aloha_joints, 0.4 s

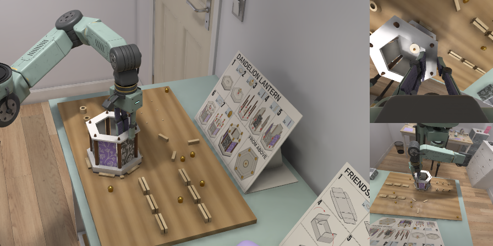R joints -23 108 71 118 65 97 67, 520 -254 163, 0 0 -100, 22 -98 0, 25. Torso joints 608. Base. Camera -122 -1272 1054, 53 62 -58, 78 -62 5
[-0.400, 1.883, 1.235, 2.066, 1.137, 1.699, 1.172, 0.21, 0.608, 0.000, 0.000, 0.000]

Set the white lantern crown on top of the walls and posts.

[-0.400, 1.881, 1.239, 2.069, 1.140, 1.696, 1.171, 0.33, 0.607, 0.000, 0.000, 0.000]
